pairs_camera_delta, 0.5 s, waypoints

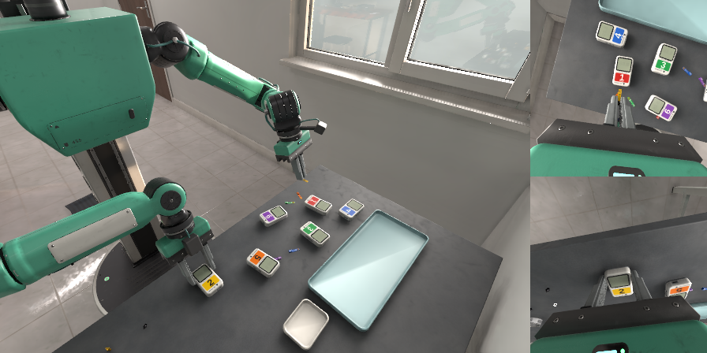R -151 224 636, 27 88 38, 71 -45 54, 44. L 105 -6 796, 28 84 46, -63 52 -58, 5. Camera 589, -2 -78 -63

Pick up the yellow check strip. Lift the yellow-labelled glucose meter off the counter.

R: position x=-11 y=-36 z=-51 rotation rx=-4.1 ry=-5.9 rz=-6.4 grip=-14 | L: position x=-32 y=+32 z=-53 rotation rx=+4.9 ry=+22.1 rz=+13.3 grip=-5
